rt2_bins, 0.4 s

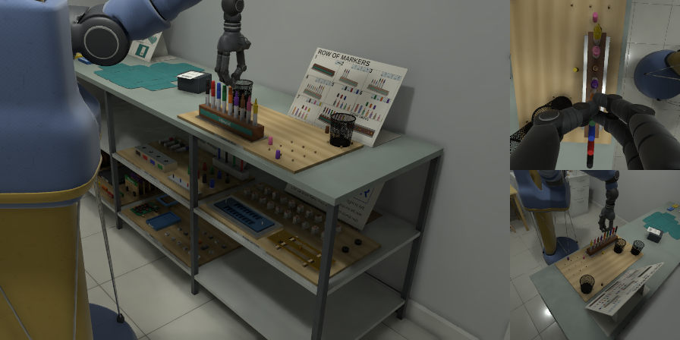R 452 -597 990, -1 -1 -100, -59 81 0, 0, tips 0 -5 174, 15 5 176, -15 5 176. Base. Camera -1261 -479 1462, 90 -11 -43, -11 -99 4

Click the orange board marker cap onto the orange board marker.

0 127 129 117 128 128 128 255 128 124 131 128 131 129 128 131 129 128 128 128
